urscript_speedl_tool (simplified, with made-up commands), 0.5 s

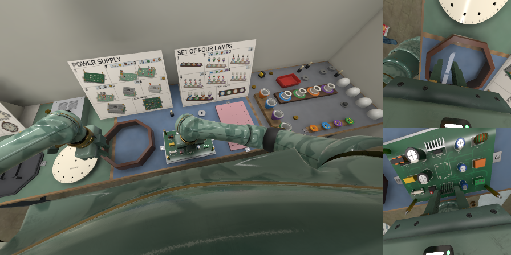R -8 578 191, 0 100 1, 98 0 21, 35. L -358 518 156, -1 100 -1, -21 1 98, 23. Base. Camera 628, 0 89 45, 100 0 0

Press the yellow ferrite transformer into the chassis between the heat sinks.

right: speedl(in_tool([0.049, 0.155, -0.109, 0.00, 0.07, 0.08]), a=5)
right: rq_move(148)
left: speedl(in_tool([0.000, 0.000, 0.000, 0.00, 0.00, 0.00]), a=5)
left: rq_move(202)
set_base([0.000, 0.000, 0.000])
